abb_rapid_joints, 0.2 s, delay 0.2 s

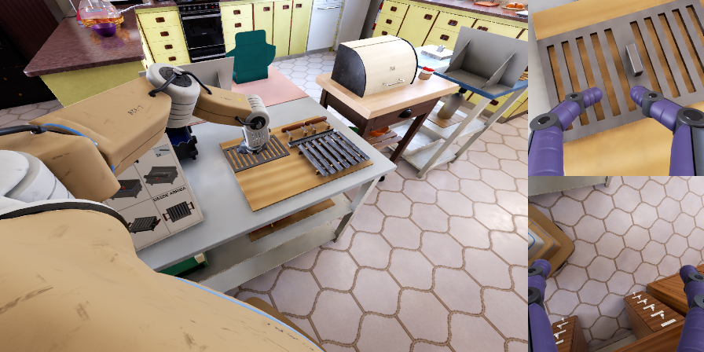R joints 37 127 15 138 -69 47 -162, 247 -377 433, 42 11 -90, 64 -74 21, 126, tips 0 -74 146, 0 74 147. L joints 85 30 -117 65 -56 -28 -98, 557 429 65, 42 42 -81, 70 -71 0, 27, tips 0 22 146, 0 -21 147. Torso joints 545. Base. Head 34 49. Camera 82 44 612, 54 37 -75, 56 -83 0
T_ROB_R: MoveAbsJ [37.2,126.8,15.4,137.7,-69.0,47.1,-162.3], vmax, fine, tool0;
T_ROB_R: g_MoveTo 126.1;
T_ROB_R: Set_thumb [0.0,-74.4,146.1];
T_ROB_R: Set_index [0.0,73.6,146.7];
T_ROB_L: MoveAbsJ [84.9,29.8,-116.8,64.8,-56.2,-28.3,-98.0], vmax, fine, tool0;
T_ROB_L: g_MoveTo 27.0;
T_ROB_L: Set_thumb [0.0,22.2,145.7];
T_ROB_L: Set_index [0.0,-21.4,146.6];
Set_torso [544.8];
Set_base [0.0,0.0,0.0];
Set_head [34.4,48.7];

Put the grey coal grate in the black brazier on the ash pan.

T_ROB_R: MoveAbsJ [36.4,126.9,15.3,137.3,-68.9,46.7,-162.5], vmax, fine, tool0;
T_ROB_L: MoveAbsJ [84.8,29.3,-116.8,63.8,-56.0,-27.8,-98.4], vmax, fine, tool0;
T_ROB_L: g_MoveTo 27.1;
T_ROB_L: Set_thumb [0.0,22.5,145.8];
T_ROB_L: Set_index [0.0,-21.7,146.7];
Set_base [14.8,-11.6,1.2];
